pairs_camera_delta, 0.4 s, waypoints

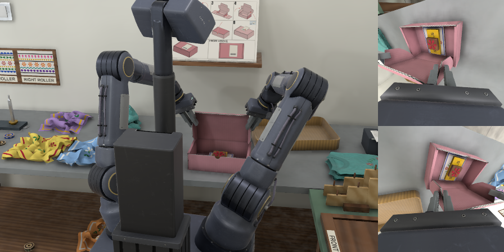R 234 3 1606, -34 66 67, -94 -19 -29, 10. L 16 -12 1647, 49 73 48, -84 24 49, 13. Base. Camera 801, -1 -92 -39

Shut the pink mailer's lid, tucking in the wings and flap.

R: position x=-14 y=+6 z=+1 rotation rx=-4.9 ry=+11.4 rz=+13.4 grip=-1 | L: position x=+4 y=+7 z=-1 rotation rx=-0.9 ry=-4.7 rz=-3.2 grip=-2 | base forward=+0 left=+0 turn_left=+0.0
